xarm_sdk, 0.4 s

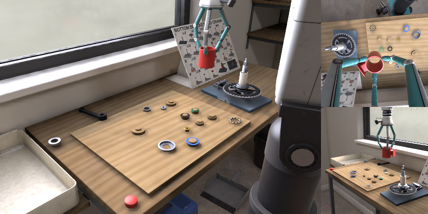R 285 -534 253, 0 1 -100, 85 53 1, 53, tips 0 -32 199, 28 16 199, -30 17 199. Base. Camera 76 456 532, 33 -82 -46, -93 -37 0
arm.set_servo_cartesian([285.3, -534.2, 253.3, 179.6, -0.3, 122.0])
arm.set_gripper_position(256)
arm.move_thumb(0.0, -31.6, 198.6)
arm.move_index(27.8, 16.2, 199.1)
arm.move_middle(-29.6, 17.3, 199.3)
base.move(0.0, 0.0, 0.0)

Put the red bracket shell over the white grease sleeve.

arm.set_servo_cartesian([214.1, -618.3, 272.3, 180.1, -0.1, 102.0])
arm.set_gripper_position(183)
arm.move_thumb(0.0, -15.8, 195.2)
arm.move_index(7.8, 4.0, 193.1)
arm.move_middle(-8.7, 4.1, 193.3)
base.move(0.1, 0.0, 0.0)
